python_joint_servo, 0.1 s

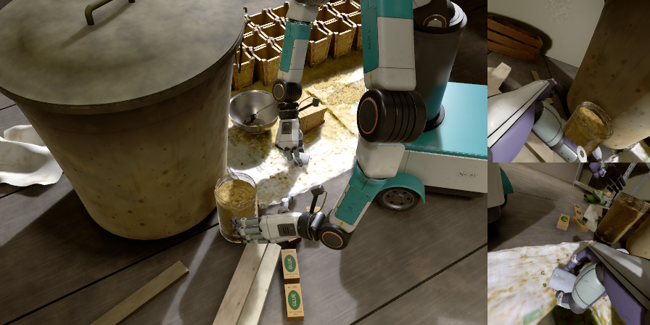R joints 59 1 -129 37 -3 20 65, 305 56 19, -29 3 -96, 9 100 0, 35, tips 15 19 122, 24 68 123, 7 69 123, -8 29 66, -17 31 58. L joints 7 54 -48 59 51 57 80, 358 421 202, 56 -71 -43, -79 -61 0, 93, tips 15 32 109, 21 -125 104, 4 -126 109, -13 -126 105, -30 -120 82. Torso joints 5. Camera 183 1193 1204, 18 -67 -72, -98 -22 -4
right.servo_j([1.022, 0.018, -2.253, 0.638, -0.057, 0.343, 1.130])
right.gripper.move(0.035)
right.move_thumb(0.015, 0.019, 0.122)
right.move_index(0.024, 0.068, 0.123)
right.move_middle(0.007, 0.069, 0.123)
right.move_ring(-0.008, 0.029, 0.066)
right.move_little(-0.017, 0.031, 0.058)
left.servo_j([0.128, 0.934, -0.838, 1.027, 0.895, 0.994, 1.401])
left.gripper.move(0.093)
left.move_thumb(0.015, 0.032, 0.109)
left.move_index(0.021, -0.125, 0.104)
left.move_middle(0.004, -0.126, 0.109)
left.move_ring(-0.013, -0.126, 0.105)
left.move_little(-0.030, -0.120, 0.082)
torso.move(0.005)

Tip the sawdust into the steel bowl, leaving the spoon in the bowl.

right.servo_j([1.021, 0.017, -2.252, 0.637, -0.057, 0.343, 1.129])
right.gripper.move(0.020)
right.move_thumb(0.015, 0.028, 0.121)
right.move_index(0.023, 0.062, 0.122)
right.move_middle(0.006, 0.065, 0.121)
right.move_ring(-0.008, 0.030, 0.065)
right.move_little(-0.016, 0.031, 0.059)
